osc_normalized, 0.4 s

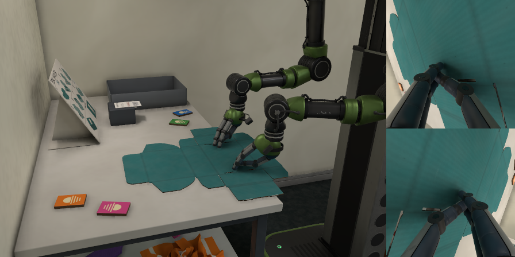R 441 -156 807, 54 32 -78, 67 39 63, 0, tips 0 24 138, 12 23 156, -12 23 156. L 441 50 808, 55 -32 -77, -67 39 -63, 0, tips 0 -23 138, 12 -22 156, -12 -22 156. Base. Camera 897 1010 1375, -26 -89 -38, -96 28 0

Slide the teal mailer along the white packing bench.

[-0.007, 0.005, 0.002, 0.000, 0.000, 0.000, 1.00, 0.000, 0.000, 0.000, 0.000, -0.035, -0.014, 0.000, -0.044, -0.015, -0.004, 0.004, -0.001, 0.000, 0.000, 0.000, 1.00, 0.000, 0.004, 0.006, 0.000, 0.020, -0.007, 0.000, 0.038, -0.013, -0.002, 0.000, 0.000]
